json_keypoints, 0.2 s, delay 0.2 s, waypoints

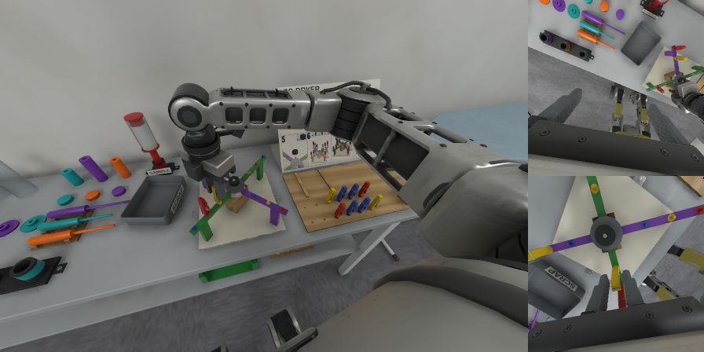R 421 -40 143, 0 0 -100, -83 -56 0, 24. L 437 230 425, 0 0 -100, 0 -100 0, 110. Base. Head -24 45. Camera 114 -33 476, 65 -29 -71, -41 -91 0
{"right": {"points": [421.1, -40.3, 262.8, 439.6, -27.7, 142.9, 402.9, -52.5, 142.8]}, "left": {"points": [437.2, 229.6, 544.8, 437.1, 164.6, 424.8, 437.2, 294.6, 424.8]}, "base": [0.0, 0.0, 0.000], "head": [-0.419, 0.784]}

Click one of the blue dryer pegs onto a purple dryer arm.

{"right": {"points": [421.0, -40.3, 288.0, 439.7, -27.9, 168.0, 402.9, -52.7, 167.9]}, "left": {"points": [437.3, 229.2, 544.6, 437.3, 164.2, 424.6, 437.3, 294.2, 424.6]}, "base": [0.7, 0.0, -0.001]}
